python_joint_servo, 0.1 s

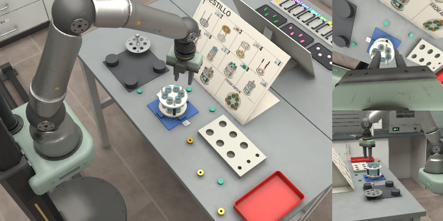R joints 26 18 15 109 -6 53 -41, 490 -107 1000, 0 0 -100, 53 -85 0, 38. Torso joints 506. Base. Camera -67 -767 2004, 35 47 -81, 81 -59 0
arm.servo_j([0.453, 0.313, 0.260, 1.905, -0.099, 0.933, -0.709])
arm.gripper.move(0.038)
torso.move(0.506)
base.move(0.000, 0.000, 0.000)

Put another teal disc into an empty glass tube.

arm.servo_j([0.383, 0.378, 0.233, 1.853, -0.108, 0.920, -0.515])
